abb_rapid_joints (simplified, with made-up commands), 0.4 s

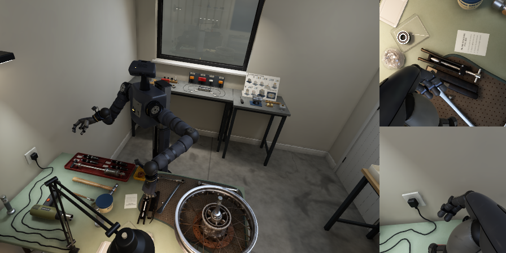R joints 26 17 -43 133 -22 -103 115, 518 -100 255, 71 41 -57, 50 -87 0, 47, tips 15 16 124, 24 77 125, 6 78 125, -10 40 66, -21 39 60. L joints 49 95 -59 89 99 -86 9, 322 555 184, -66 -24 -71, -71 -13 69, 47, tips 15 -16 125, 21 -78 126, 4 -78 125, -13 -79 122, -27 -80 109. Torso joints 692. Base. Camera 786 1260 1157, -59 -60 -54, -75 65 11
T_ROB_R: MoveAbsJ [25.9,17.1,-43.1,132.9,-21.8,-102.7,114.6], v10, fine, tool0;
T_ROB_R: g_MoveTo 46.9;
T_ROB_R: Set_thumb [15.1,15.8,124.5];
T_ROB_R: Set_index [23.6,77.5,125.5];
T_ROB_R: Set_middle [6.4,77.9,125.3];
T_ROB_R: Set_ring [-9.9,40.2,65.8];
T_ROB_R: Set_little [-21.1,38.8,59.7];
T_ROB_L: MoveAbsJ [48.7,94.7,-58.8,88.9,99.4,-86.4,9.0], v10, fine, tool0;
T_ROB_L: g_MoveTo 46.9;
T_ROB_L: Set_thumb [15.3,-16.0,124.6];
T_ROB_L: Set_index [20.7,-77.9,125.8];
T_ROB_L: Set_middle [3.5,-78.1,125.5];
T_ROB_L: Set_ring [-12.6,-78.7,121.7];
T_ROB_L: Set_little [-27.5,-80.4,109.1];
Set_torso [692.3];
Set_base [0.0,0.0,0.0];

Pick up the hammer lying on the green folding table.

T_ROB_R: MoveAbsJ [25.8,17.2,-43.1,132.9,-21.8,-102.6,114.7], v10, fine, tool0;
T_ROB_R: Set_thumb [15.2,15.6,124.5];
T_ROB_R: Set_index [23.5,77.0,125.5];
T_ROB_R: Set_ring [-10.0,40.2,65.6];
T_ROB_R: Set_little [-20.9,38.8,59.7];
T_ROB_L: MoveAbsJ [54.0,77.2,-58.2,86.1,99.9,-94.6,-22.5], v300, fine, tool0;
T_ROB_L: g_MoveTo 47.4;
T_ROB_L: Set_thumb [15.2,-16.1,124.7];
T_ROB_L: Set_index [20.8,-77.8,125.8];
T_ROB_L: Set_middle [3.5,-78.3,125.5];
T_ROB_L: Set_ring [-12.6,-77.9,121.7];
T_ROB_L: Set_little [-27.5,-80.5,109.1];
